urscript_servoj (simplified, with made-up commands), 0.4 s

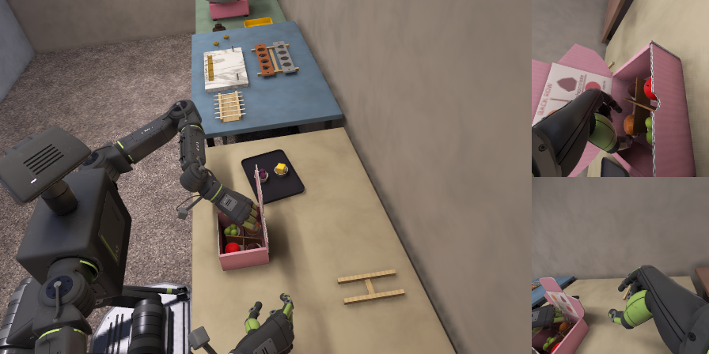R joints 86 84 -68 92 142 -49 9, 493 -343 218, 13 86 -49, 97 0 26, 24, tips 15 20 124, 15 74 125, 6 44 74, -10 40 66, -21 39 59. L joints 102 29 -94 119 53 -68 37, 476 4 56, 42 19 -89, -57 82 -9, 31, tips 14 -15 124, 15 -78 125, 6 -44 67, -10 -42 60, -22 -40 54. Torso joints 222. Base. Camera 481 -704 923, 6 72 -69, 98 -16 -8
right: servoj([1.5007, 1.4738, -1.1852, 1.6045, 2.4827, -0.8495, 0.1516])
right: rq_move(191)
right: set_thumb([0.015, 0.020, 0.124])
right: set_index([0.015, 0.074, 0.125])
right: set_middle([0.006, 0.044, 0.074])
right: set_ring([-0.010, 0.040, 0.066])
right: set_little([-0.021, 0.039, 0.059])
left: servoj([1.7809, 0.5007, -1.6339, 2.0711, 0.9322, -1.1789, 0.6479])
left: rq_move(174)
left: set_thumb([0.014, -0.015, 0.124])
left: set_index([0.015, -0.078, 0.125])
left: set_middle([0.006, -0.044, 0.067])
left: set_ring([-0.010, -0.042, 0.060])
left: set_little([-0.022, -0.040, 0.054])
set_torso([0.222])
set_base([0.000, 0.000, 0.0000])

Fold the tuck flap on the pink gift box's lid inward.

right: rq_move(190)
right: set_thumb([0.014, 0.020, 0.124])
right: set_ring([-0.010, 0.041, 0.066])
right: set_little([-0.021, 0.039, 0.060])
left: servoj([1.8500, 0.4016, -1.5848, 1.9193, 1.2680, -1.2213, 0.4185])
left: rq_move(172)
left: set_index([0.015, -0.079, 0.125])
left: set_middle([0.006, -0.044, 0.073])
left: set_ring([-0.010, -0.042, 0.063])
left: set_little([-0.022, -0.040, 0.057])
